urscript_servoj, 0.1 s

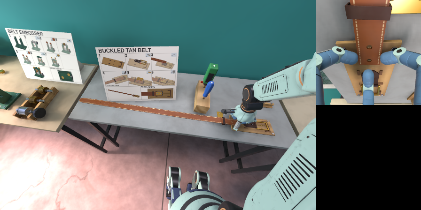R joints 15 18 119 -22 31 35, 376 -173 12, -1 -25 -97, 85 -51 12, 30, tips 0 -26 133, 23 15 133, -14 8 129. Torso joints 171. Base. Head 9 57. Camera 48 220 607, 53 8 -84, 15 -99 0
servoj([0.2667, 0.3192, 2.0696, -0.3879, 0.5483, 0.6172])
rq_move(201)
set_thumb([0.000, -0.026, 0.133])
set_index([0.023, 0.015, 0.133])
set_middle([-0.014, 0.008, 0.129])
set_torso([0.171])
set_base([0.000, 0.000, 0.0000])
set_head([0.1484, 0.9997])

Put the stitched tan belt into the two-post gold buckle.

servoj([0.2686, 0.3090, 2.0668, -0.3815, 0.5608, 0.6097])
rq_move(227)
set_thumb([0.000, -0.021, 0.130])
set_index([0.014, 0.009, 0.129])
set_middle([-0.013, 0.008, 0.128])
